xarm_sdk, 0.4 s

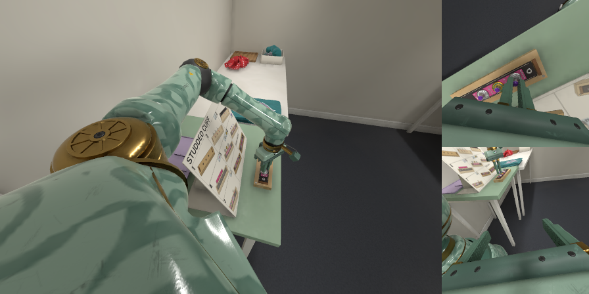R 276 -215 70, 42 81 -42, 89 -45 3, 110. L 468 330 51, 0 -1 -100, -100 -6 0, 12. Base. Head 60 45. Camera 110 71 570, 35 62 -70, 87 -50 0
right.set_servo_cartesian([276.4, -215.1, 70.4, 175.7, -65.0, 67.3])
right.set_gripper_position(850)
left.set_servo_cartesian([468.3, 329.9, 50.9, -180.0, -0.5, -86.6])
left.set_gripper_position(90)
base.move(0.0, 0.0, 0.0)
head.move(60.1, 44.6)

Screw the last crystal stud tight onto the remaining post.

right.set_servo_cartesian([276.2, -215.1, 70.5, 175.7, -65.1, 67.3])
left.set_servo_cartesian([468.8, 329.7, 43.3, -179.9, -0.5, -86.6])
left.set_gripper_position(0)
